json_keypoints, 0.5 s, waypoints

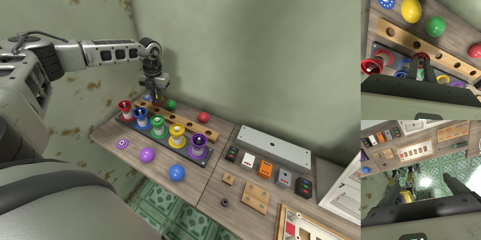R 265 -305 1211, 0 0 -100, 0 -100 0, 110. L 474 404 927, 0 0 -100, 26 -97 0, 16. Base. Head 33 46. Camera 108 44 1317, 58 38 -72, 55 -84 0
{"right": {"points": [264.8, -305.3, 1331.2, 264.9, -240.3, 1211.3, 264.8, -370.3, 1211.2]}, "left": {"points": [473.8, 403.5, 1047.5, 478.8, 386.0, 927.5, 469.4, 421.2, 927.5]}, "base": [0.0, 0.0, 0.000], "head": [0.578, 0.798]}

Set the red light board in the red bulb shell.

{"left": {"points": [404.2, 491.7, 1070.2, 408.2, 476.4, 950.2, 399.9, 507.3, 950.3]}, "head": [0.577, 0.798]}
